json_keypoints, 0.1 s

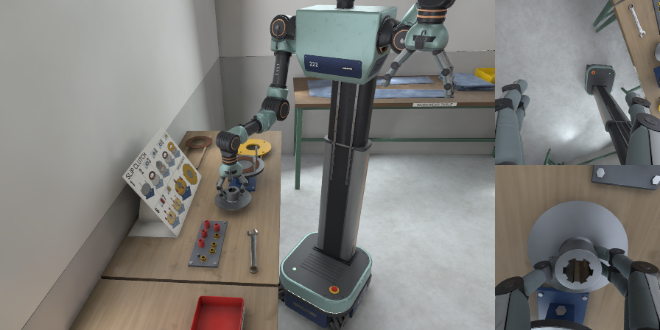R 487 -219 915, -1 0 -100, 67 -75 0, 45, tips 0 -32 145, 12 30 147, -12 30 146. L 412 362 1426, 0 0 -100, 0 -100 0, 126, tips 0 75 145, 12 -74 147, -12 -74 147. Base. Camera 1318 554 1699, -67 -55 -50, -62 79 -4
{"right": {"points": [487.2, -219.3, 1035.1, 464.9, -195.0, 915.2, 508.2, -243.4, 915.0], "thumb": [0.0, -31.8, 145.1], "index": [11.5, 30.2, 146.6], "middle": [-11.5, 30.3, 146.4]}, "left": {"points": [412.4, 362.5, 1546.3, 412.2, 289.2, 1426.5, 412.1, 435.3, 1426.2], "thumb": [0.0, 75.1, 145.4], "index": [11.5, -74.1, 146.5], "middle": [-11.5, -74.1, 146.5]}, "base": [0.0, 0.0, 0.000]}

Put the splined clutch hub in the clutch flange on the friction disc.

{"right": {"points": [490.1, -236.7, 1094.2, 473.2, -217.9, 974.3, 506.7, -255.4, 974.2], "thumb": [0.0, 3.5, 130.4], "index": [11.5, 2.7, 137.5], "middle": [-11.5, 3.8, 137.5]}, "left": {"points": [409.9, 363.4, 1546.6, 409.8, 290.1, 1426.8, 409.8, 436.2, 1426.5]}, "base": [0.1, 0.0, 0.000]}
